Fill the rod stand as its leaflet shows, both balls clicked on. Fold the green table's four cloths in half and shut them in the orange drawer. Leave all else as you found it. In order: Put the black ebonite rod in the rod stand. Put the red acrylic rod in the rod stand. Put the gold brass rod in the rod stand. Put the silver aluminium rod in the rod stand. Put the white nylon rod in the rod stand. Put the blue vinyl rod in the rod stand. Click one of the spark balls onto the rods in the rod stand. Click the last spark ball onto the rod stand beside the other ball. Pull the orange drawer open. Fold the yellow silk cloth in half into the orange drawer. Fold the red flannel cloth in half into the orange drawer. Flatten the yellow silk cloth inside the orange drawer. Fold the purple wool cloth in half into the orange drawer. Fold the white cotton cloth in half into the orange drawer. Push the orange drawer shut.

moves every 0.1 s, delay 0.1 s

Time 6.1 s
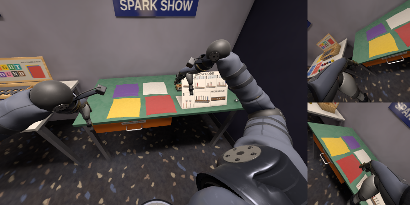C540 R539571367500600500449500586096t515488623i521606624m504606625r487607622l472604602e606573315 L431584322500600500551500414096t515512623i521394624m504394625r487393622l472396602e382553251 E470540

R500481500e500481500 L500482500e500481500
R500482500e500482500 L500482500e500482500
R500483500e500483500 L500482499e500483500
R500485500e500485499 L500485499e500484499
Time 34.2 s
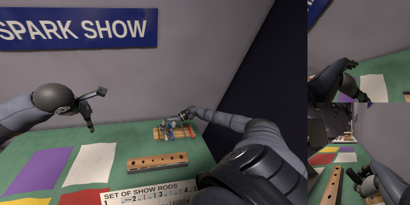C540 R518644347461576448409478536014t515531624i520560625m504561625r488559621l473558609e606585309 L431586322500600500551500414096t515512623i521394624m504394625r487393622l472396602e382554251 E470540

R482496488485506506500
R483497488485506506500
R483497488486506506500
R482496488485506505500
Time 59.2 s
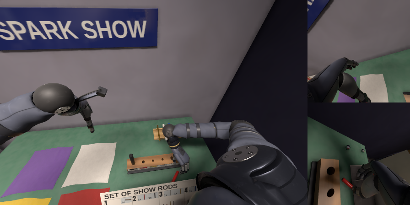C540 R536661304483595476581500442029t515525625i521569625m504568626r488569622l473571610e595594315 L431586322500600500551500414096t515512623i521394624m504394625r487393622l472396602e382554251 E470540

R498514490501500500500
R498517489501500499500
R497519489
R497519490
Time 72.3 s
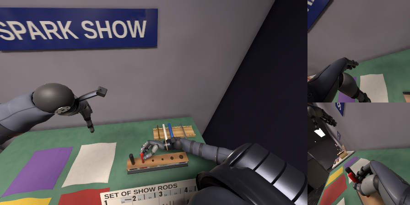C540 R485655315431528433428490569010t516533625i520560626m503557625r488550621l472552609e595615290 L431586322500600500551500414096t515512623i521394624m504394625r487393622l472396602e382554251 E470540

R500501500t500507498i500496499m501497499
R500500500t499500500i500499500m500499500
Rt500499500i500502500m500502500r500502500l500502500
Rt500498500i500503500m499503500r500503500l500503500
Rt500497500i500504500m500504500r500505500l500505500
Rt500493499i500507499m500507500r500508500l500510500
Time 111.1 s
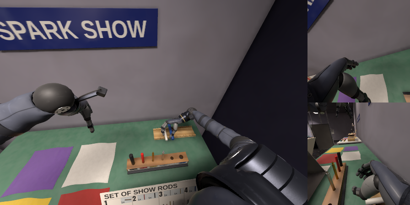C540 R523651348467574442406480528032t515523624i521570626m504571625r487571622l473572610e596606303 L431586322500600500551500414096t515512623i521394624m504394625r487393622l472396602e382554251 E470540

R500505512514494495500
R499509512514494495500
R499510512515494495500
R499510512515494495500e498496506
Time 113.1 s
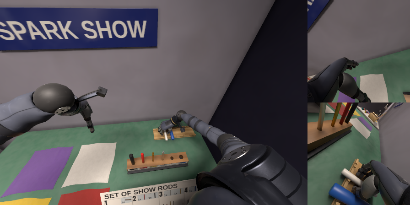C540 R523680368499600504401500489032t515523624i521570626m504571625r487571622l473572610e586610308 L431586322500600500551500414096t515512623i521394624m504394625r487393622l472396602e382554251 E470540

R501497500
hold
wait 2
Rt500505501i501497500m499496501
Rt500509500i501492498m500493497
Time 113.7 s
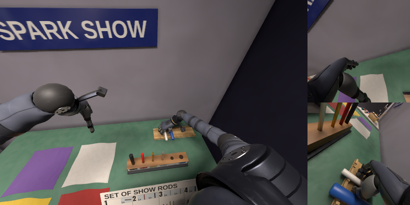C540 R523679368499600504401500489032t515523624i521570626m504571625r487571622l473572610e587610308 L431586322500600500551500414096t515512623i521394624m504394625r487393622l472396602e382554251 E470540

Rt501510499m500493497
Rt502512498i500493498m500493497
Rt502511499i500494499m500494498
Rt501512497m500493497
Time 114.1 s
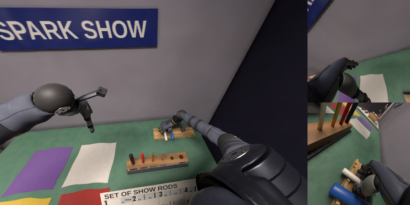C540 R523679368499600504401500489016t516532624i522563624m504563623r487571622l473572610e587610308 L431586322500600500551500414096t515512623i521394624m504394625r487393622l472396602e382554251 E470540

Rt500514497
Ri499495498
Rt499514496
Rt500514496
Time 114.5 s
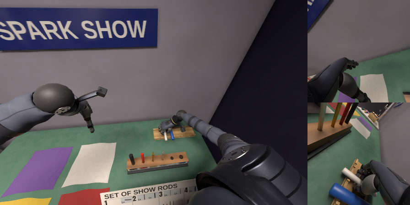C540 R523679368499600504401500489014t516534625i522563624m504562623r487571622l473572610e587610308 L431586322500600500551500414096t515512623i521394624m504394625r487393622l472396602e382554251 E470540

hold
hold
R500488500
R500476499
R501464498
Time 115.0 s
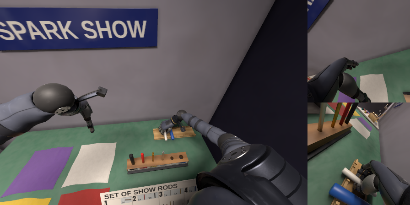C540 R523678368499600504401500489014t515534625i522563624m503562623r487571622l473572610e587609308 L431586322500600500551500414096t515512623i521394624m504394625r487393622l472396602e382554251 E470540

R501459495
R502460491496502501500
R504466489491504503500
R505477490488505505500
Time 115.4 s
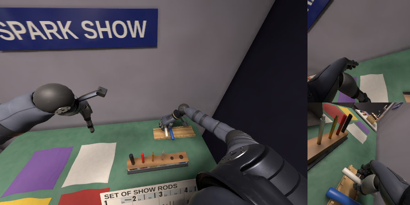C540 R524662366499600503400499490014t515534625i522563624m503562623r487571622l473572610e594603308 L431586322500600500551500414096t515512623i521394624m504394625r487393622l472396602e382554251 E470540

R505487493486506505500
R506493494485507505500
R506494494485507506500
R506495493485506506500
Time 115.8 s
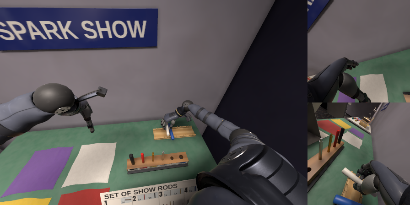C540 R526654362491598484400491500014t515534625i522563624m503562623r487571622l473572610e597600308 L431586322500600500551500414096t515512623i521394624m504394625r487393622l472396602e382554251 E470540

R505494493485506506500
R505494493485507505500
R506495493485507505500
R506495493485506506500
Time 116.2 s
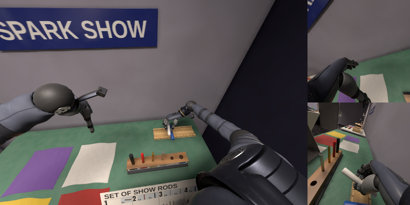C540 R528652358480591464402484513014t515534625i522563624m503562623r487571622l473572610e597601307 L431586322500600500551500414096t515512623i521394624m504394625r487393622l472396602e382554251 E470540

R506495493486506506500e503500497
R506495493486507505500
R506495492485507505500
R506495493485506506500
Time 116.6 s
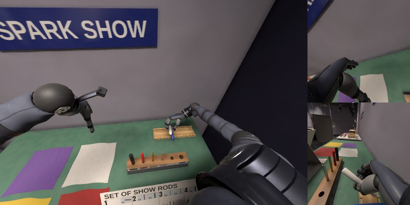C540 R530649355469580448406480526014t515534625i522563624m503562623r487571622l473572610e598601305 L431586322500600500551500414096t515512623i521394624m504394625r487393622l472396602e382554251 E470540

R506495493485506506500
R505495492485507505500
R505495492486507505500
R506496491486506505500
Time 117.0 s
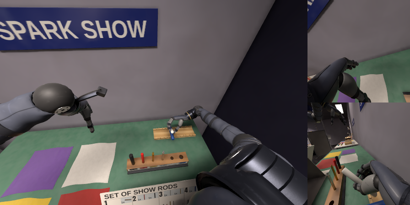C540 R532646351457564436411480540014t515534625i522563624m503562623r487571622l473572610e599603303 L431586322500600500551500414096t515512623i521394624m504394625r487393622l472396602e382554251 E470540

R506495492485506506500
R506495492485507506500
R506496492485507505500
R505496491485506505500
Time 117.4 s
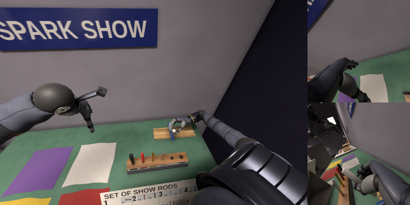C540 R534643347446545429417483553014t515534625i522563624m503562623r487571622l473572610e600605299 L431586322500600500551500414096t515512623i521394624m504394625r487393622l472396602e382554251 E470540

R505495491486506506500
R505495491486506506500
R505496490485506506500
R504498484485506506500
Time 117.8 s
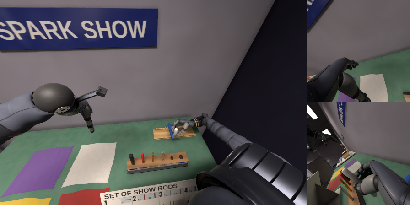C540 R536641344436525427423489563014t515534625i522563624m503562623r487571622l473572610e602606293 L431586322500600500551500414096t515512623i521394624m504394625r487393622l472396602e382554251 E470540

R501500477487506505500e507507471
R496504467492504503500e508507466
R492508461496502501500
R490513461
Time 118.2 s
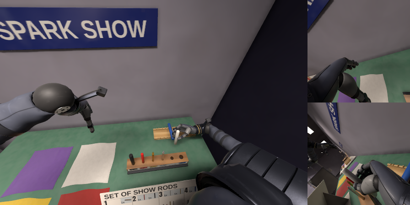C540 R536640334429507430429496571014t515534625i522563624m503562623r487571622l473572610e606608282 L431586322500600500551500414096t515512623i521394624m504394625r487393622l472396602e382554251 E470540

R490517467
R491518479
R493517489
R496511496
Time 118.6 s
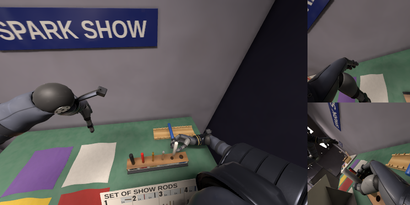C540 R532647321429506430430497571014t515534625i522563624m503562623r487571622l473572610e606610272 L431585323500600500551500414096t515512623i521394624m504394625r487393622l472396602e382554251 E470540

hold
hold
hold
R499505499500500501500
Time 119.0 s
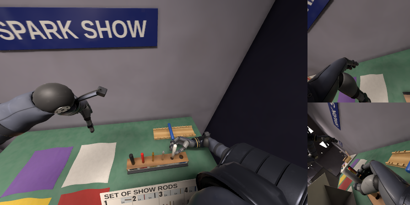C540 R531649320429506430430497571014t515534625i522563624m503562623r487571622l473572610e605612272 L431586322500600500551500414096t515512623i521394624m504394625r487393622l472396602e382554251 E470540

R498510499500500502500
R499509500500500502500
R500506500
R500504500
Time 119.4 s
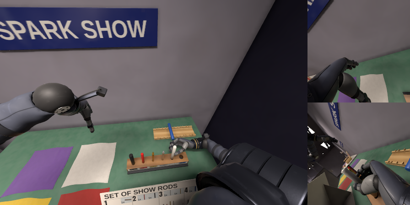C540 R531653319429504430430495571014t515534625i522563624m503562623r487571622l473572610e603614272 L431586322500600500551500414096t515512623i521394624m504394625r487393622l472396602e382554251 E470540

R500504499
R500505499
R500506500
R500508500
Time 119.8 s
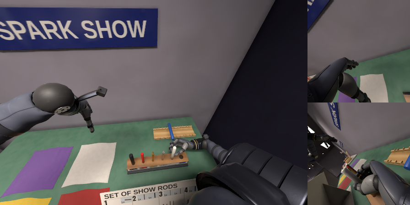C540 R531655319429504430430495571014t515534625i522563624m503562623r487571622l473572610e601615272 L431585322500600500551500414096t515512623i521394624m504394625r487393622l472396602e382554251 E470540

R499509500
R499507500
hold
hold
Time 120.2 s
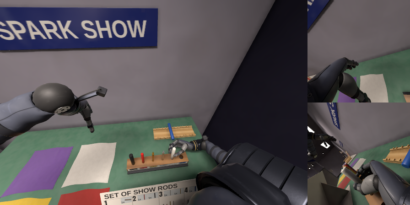C540 R531658319429504430430495571014t515534625i522563624m503562623r487571622l473572610e599617273 L431586322500600500551500414096t515512623i521394624m504394625r487393622l472396602e382554251 E470540

hold
R501503500
R501508500
R500510499
R500509499
